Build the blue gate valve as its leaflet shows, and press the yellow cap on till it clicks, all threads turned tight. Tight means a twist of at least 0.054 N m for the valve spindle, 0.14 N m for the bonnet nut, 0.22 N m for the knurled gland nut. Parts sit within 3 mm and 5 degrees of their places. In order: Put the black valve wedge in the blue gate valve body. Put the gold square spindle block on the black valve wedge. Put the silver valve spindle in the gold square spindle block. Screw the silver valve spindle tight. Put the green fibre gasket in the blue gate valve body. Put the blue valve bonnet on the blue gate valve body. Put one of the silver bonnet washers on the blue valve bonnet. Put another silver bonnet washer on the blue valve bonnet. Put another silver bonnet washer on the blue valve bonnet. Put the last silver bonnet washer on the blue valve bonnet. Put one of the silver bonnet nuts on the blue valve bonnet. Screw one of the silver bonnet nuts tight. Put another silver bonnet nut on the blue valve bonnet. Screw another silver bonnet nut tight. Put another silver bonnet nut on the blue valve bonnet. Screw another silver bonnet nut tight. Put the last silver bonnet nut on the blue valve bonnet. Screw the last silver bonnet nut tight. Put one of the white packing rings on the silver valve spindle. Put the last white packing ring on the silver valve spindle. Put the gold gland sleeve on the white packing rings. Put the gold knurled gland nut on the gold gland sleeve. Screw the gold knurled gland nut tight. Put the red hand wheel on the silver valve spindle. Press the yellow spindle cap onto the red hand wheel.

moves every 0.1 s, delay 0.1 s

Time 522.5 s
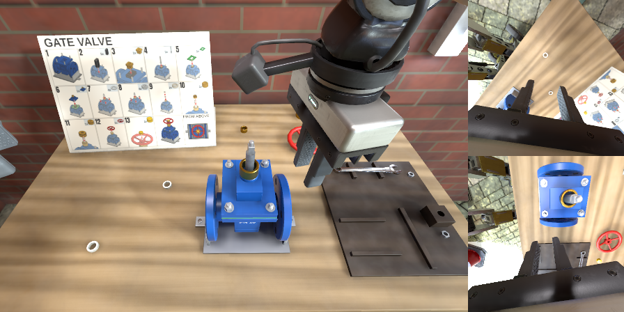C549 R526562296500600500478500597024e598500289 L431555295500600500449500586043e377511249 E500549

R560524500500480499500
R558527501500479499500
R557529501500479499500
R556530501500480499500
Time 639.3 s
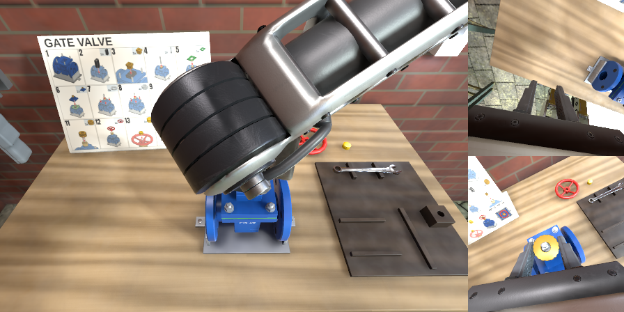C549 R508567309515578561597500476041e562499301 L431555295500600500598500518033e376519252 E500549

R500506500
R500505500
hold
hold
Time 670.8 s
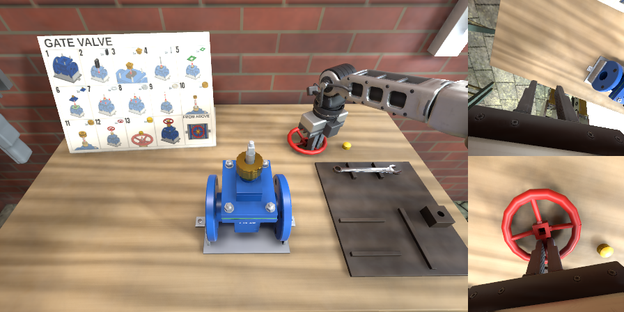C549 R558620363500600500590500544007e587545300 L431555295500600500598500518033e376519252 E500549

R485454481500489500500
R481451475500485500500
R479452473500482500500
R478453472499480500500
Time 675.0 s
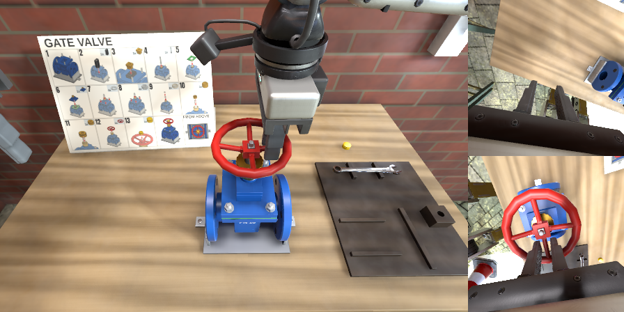C549 R515563307500600500497500600017e586513300 L431555295500600500598500518033e376519252 E500549

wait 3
R500487500
R503474502500502500500
R518473515500511500500
R535482529500522500500
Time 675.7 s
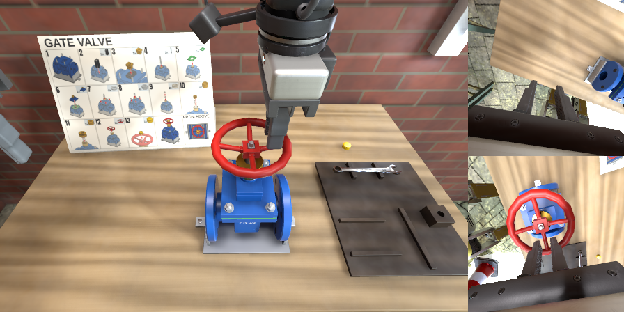C549 R516556308500600500500500600017e587511300 L431555295500600500598500518033e376519252 E500549

R545497537500532500500
R546512539500539500518e528507485
R545523539500545500500e524510487
R544530537500549500500e520513489
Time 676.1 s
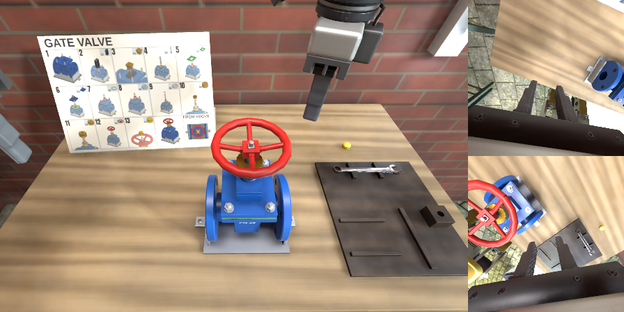C549 R535556324500600500548500587035e598512294 L431555295500600500598500518033e376519252 E500549

R542535534500551500500
R539538533500553500500
R537540533501554499500
R537541532501554499500
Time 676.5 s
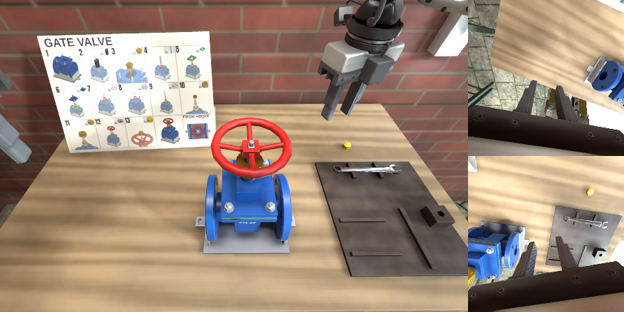C549 R552571339499600499596501528035e605518290 L431555295500600500598500518033e376519252 E500549

R537541532500553500500
R538541532500552500500
R537541532501548500500
R536541532501543500500e489516509
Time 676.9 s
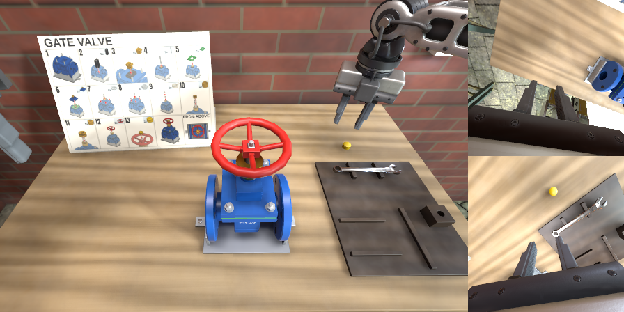C549 R567587351500600499592500460035e605526291 L431554295500600500598500518033e376519252 E500549

R534542530501537500500
R529542526500529499500
R519537518500517499500
R509527510501506500500
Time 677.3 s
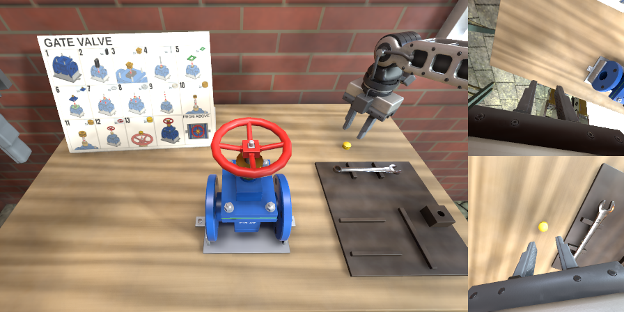C549 R583607364500600499553499415035e599534296 L431554295500600500598500518033e376519252 E500549

R502514504
hold
R499500501
hold
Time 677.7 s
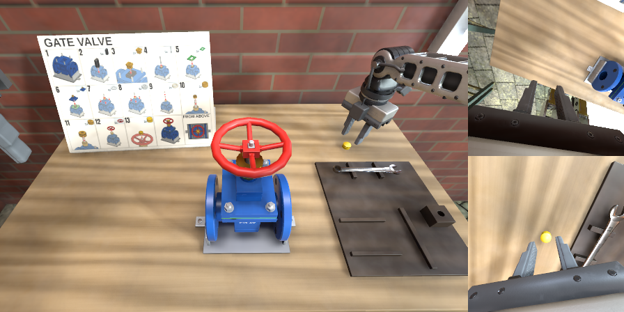C549 R584613366500600500552500414035e596539297 L431554295500600500598500518033e376519252 E500549

R500501500500500500500
R499505500
R499510500
R499513500
R499514500
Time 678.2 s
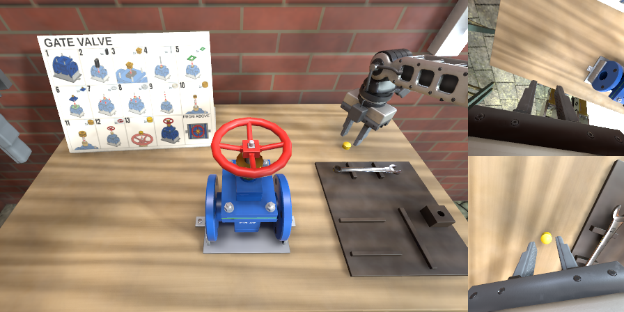C549 R584615366500600500551500414035e595540298 L431554295500600500598500518033e376519252 E500549

R500512500
R500510500
R500506500
R500504500
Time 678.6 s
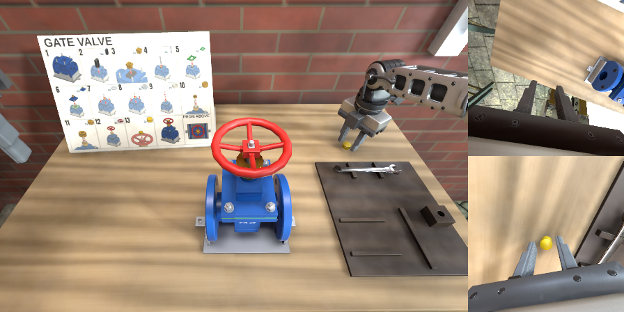C549 R584620366500600500552500414035e593543298 L431554295500600500598500518033e376519252 E500549

hold
hold
R500500500500500500478
hold
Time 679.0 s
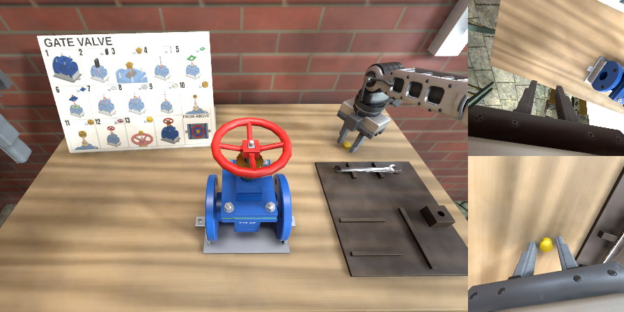C549 R584621366500600500551500414035e593543298 L431554295500600500598500518033e376519252 E500549

hold
hold
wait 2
R499487500500500500490
R498473499
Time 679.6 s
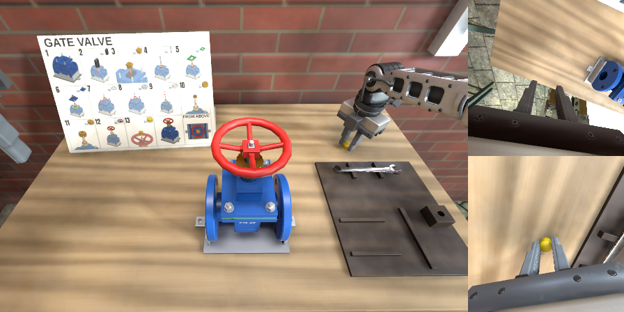C549 R584621366500600500551500414021e593543298 L431554295500600500598500518033e376519252 E500549

R495457496
R489448491
R480445485
R473449479
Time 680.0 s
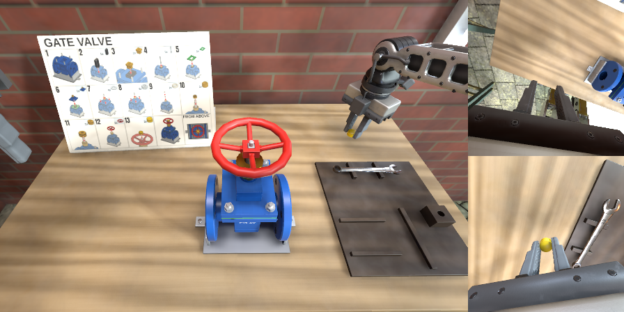C549 R581604364500600500552500414021e599534296 L431554295500600500598500518033e376519252 E500549

R467456474
R462462470
R458466468
R456469467e499481498
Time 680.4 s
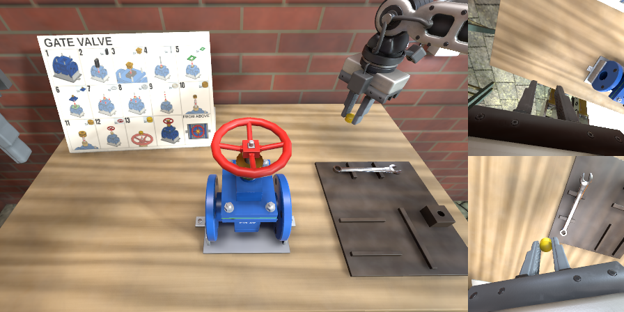C549 R568585354500600501552501414021e605524291 L431554295500600500598500518033e376519252 E500549

R456470467
R456471466
R455471466
R456471467
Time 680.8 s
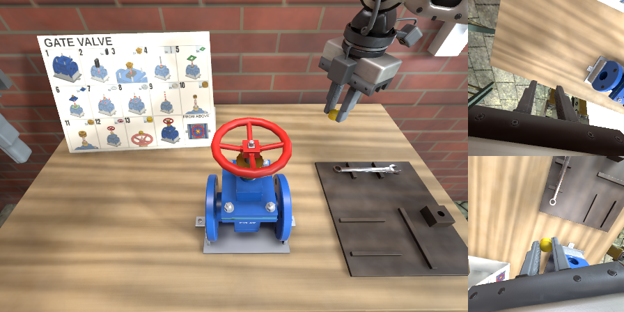C549 R550572339500600501551500414021e603517291 L431554295500600500598500518033e376519252 E500549

R456470467
R456470467
R456471467
R456471467
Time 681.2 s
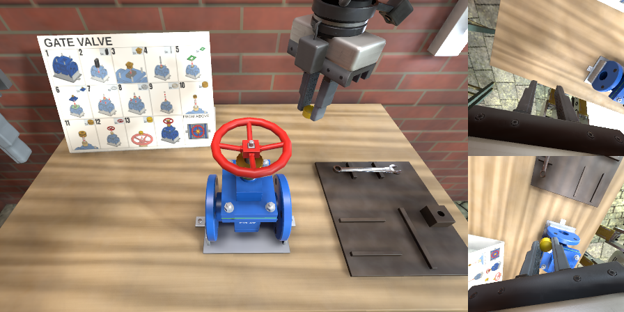C549 R531559325500600500551500414021e596509294 L431554295500600500598500518033e376519252 E500549

R457474468
R460479469
R470493477e477487504
R482505486e486494503
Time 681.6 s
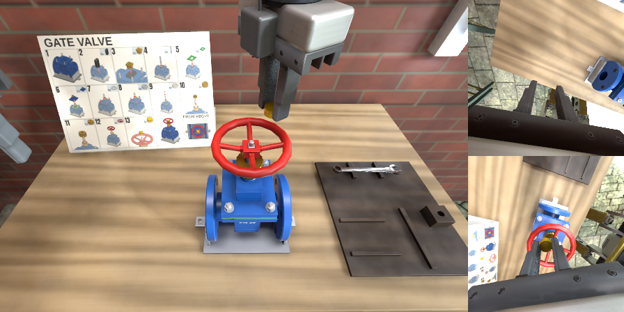C549 R513548310500600500551500414021e583500297 L431554295500600500598500518033e376519252 E500549

R492508494
hold
hold
hold
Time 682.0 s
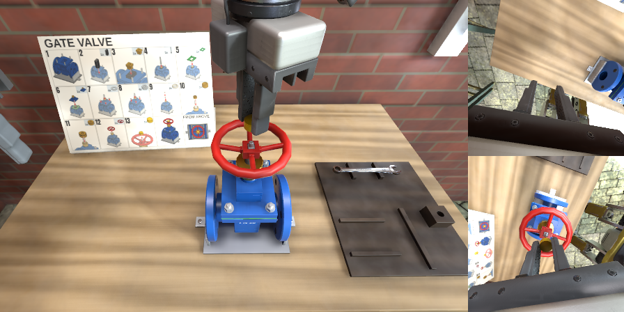C549 R508550307500600500551500414021e579499298 L431555295500600500598500518033e376519252 E500549

hold
R500504501
R501509501
R501514500
R500515500
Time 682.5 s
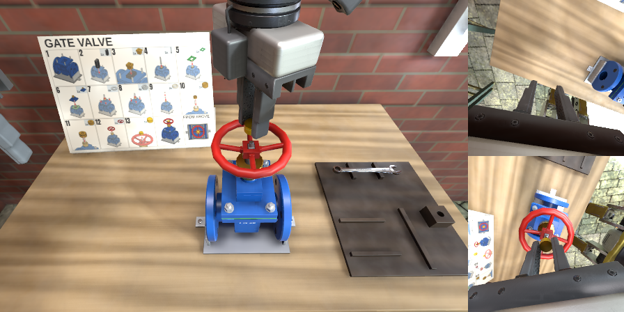C549 R508552307500600500551500414021e579500298 L431555295500600500598500518033e376519252 E500549

R500513500
R500510500
R500508500
R500506500
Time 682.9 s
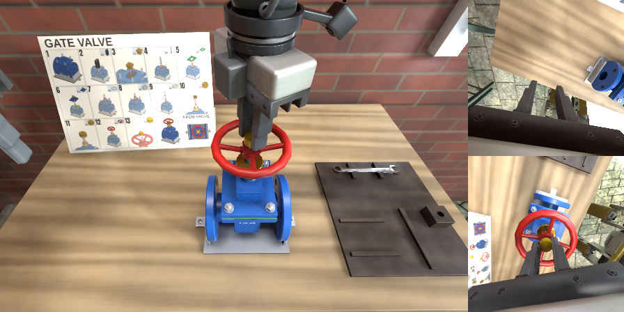C549 R508557307500600500552500414021e580503299 L431555295500600500598500518033e376519252 E500549

R500503500
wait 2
R500504500
R500507500
R500510500
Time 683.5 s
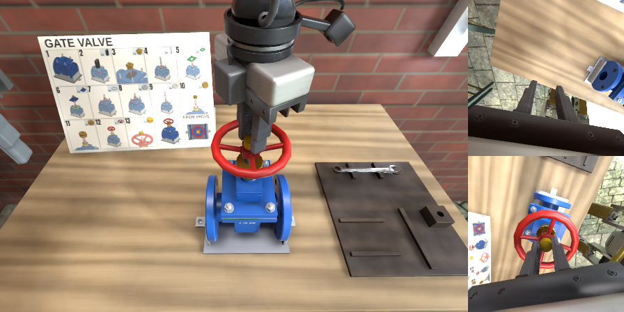C549 R508559307500600500551501414021e580503300 L431555295500600500598500518033e376519252 E500549

R500513500
R500516500
R500517501
hold
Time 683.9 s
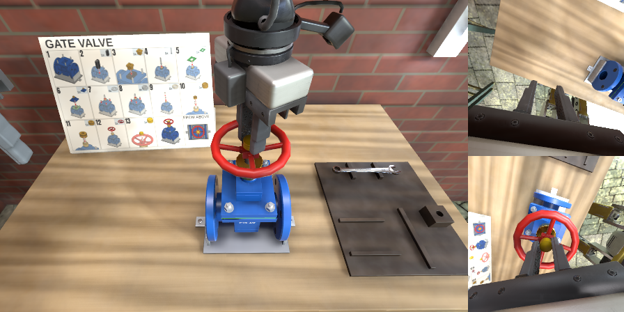C549 R508559307499600501551501414021e580504300 L430555295500600500598500518033e376519253 E500549

hold
hold
R501510500
R500506500
R500503501
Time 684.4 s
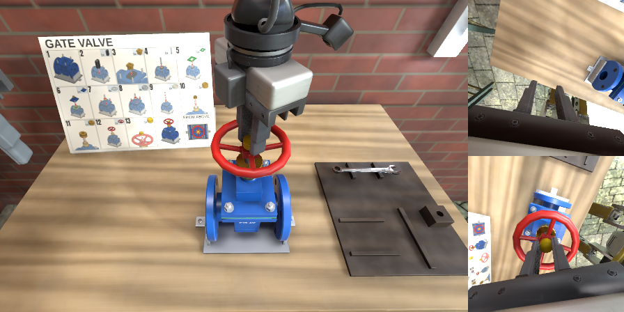C549 R508559307499600501551501414021e580504300 L430555295500600500598500518033e376519253 E500549

R500500501
R500498500
R500496500
hold
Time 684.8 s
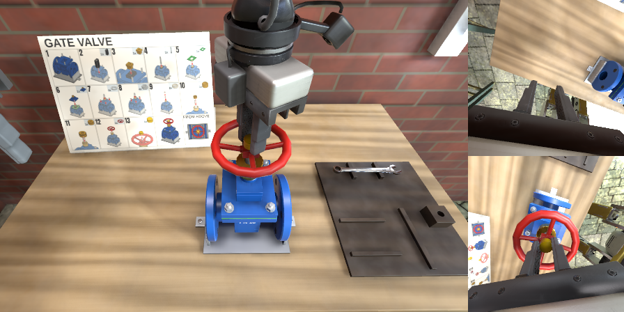C549 R508559307500600500551500414021e580504300 L431555295500600500598500518033e376519252 E500549

hold
hold
R500501500
R500502500
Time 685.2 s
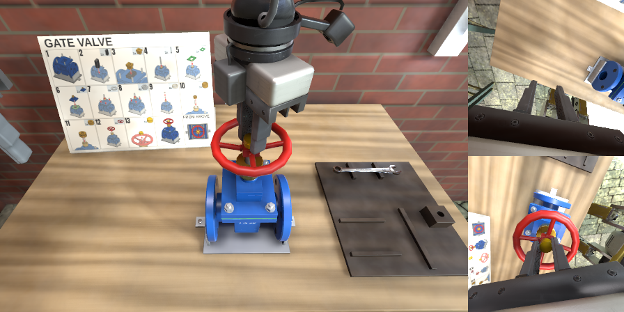C549 R508559307500600500551500414021e580504300 L431555295500600500598500518033e376519252 E500549

hold
R500500500
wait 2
R500500500500500500512
hold
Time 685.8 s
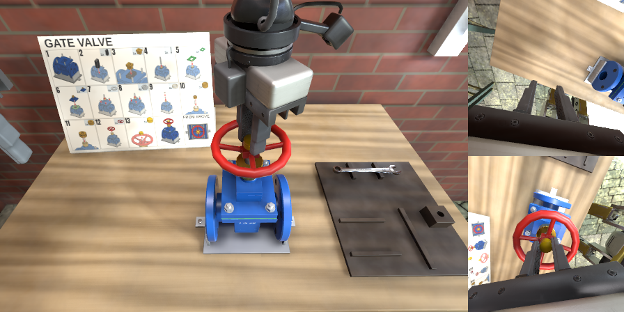C549 R508559307500600500551500414021e580504300 L431555295500600500598500518033e376519252 E500549

hold
hold
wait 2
R502489499
R507479499500501500500
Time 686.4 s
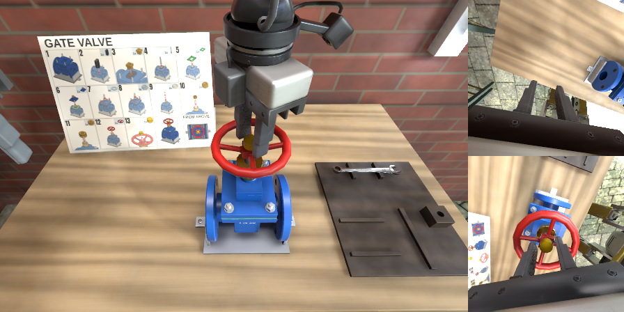C549 R508559307500600500551500414033e580504300 L431555295500600500598500518033e376519252 E500549

R524477496500505500500
R544482493500509500500
R556489491500512500500
R559496490500514500500
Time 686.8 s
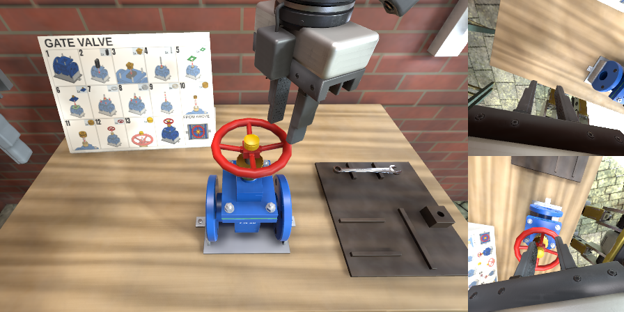C549 R518551305500600500545500411033e589501294 L431555295500600500598500518033e376519252 E500549

R560498490500516499500
R560499489499517499500
R560499489499517499500
R560500490500516499500
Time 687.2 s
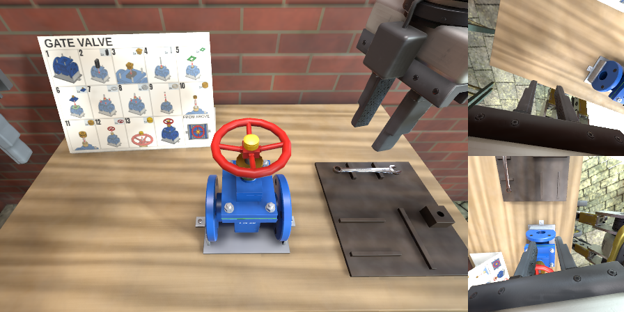C549 R543549301499600500524500403033e611506279 L431555295500600500598500518033e376519252 E500549

R558504490500514500500
R552508491499511500500
R536513494499507499500
R519515497
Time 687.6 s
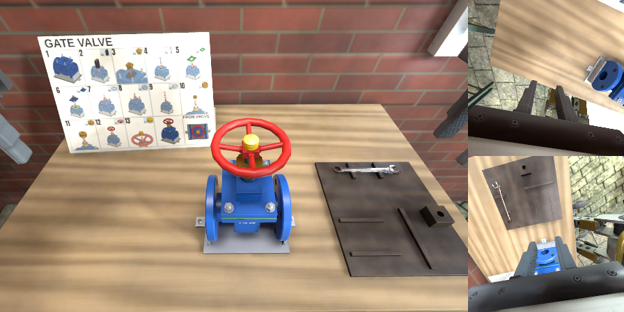C549 R570551297499600500502500400033e626516260 L430555295500600500598500518033e375519252 E500549

R507511499
R502504500
hold
hold
